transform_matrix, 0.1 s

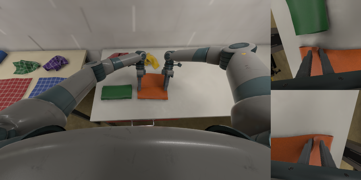R 504 -249 849, -57 2 -82, -82 2 57, 24. L 506 -35 847, -58 1 -82, 82 -1 -58, 24. Base. Head 0 62. Camera 121 -2 1546, 47 0 -88, 0 -100 0
right matrix: -0.024 -0.818 -0.574 0.504 -1.000 0.019 0.016 -0.249 -0.002 0.574 -0.819 0.849; gripper: 0.024
left matrix: 0.015 0.816 -0.578 0.506 1.000 -0.013 0.008 -0.035 -0.002 -0.578 -0.816 0.847; gripper: 0.024
base: 0.000 0.000 0.000
head: 0.000 1.082

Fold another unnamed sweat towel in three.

right matrix: -0.025 -0.818 -0.575 0.507 -1.000 0.019 0.015 -0.249 -0.001 0.575 -0.818 0.849
left matrix: 0.016 0.817 -0.577 0.509 1.000 -0.013 0.008 -0.035 -0.001 -0.577 -0.817 0.848
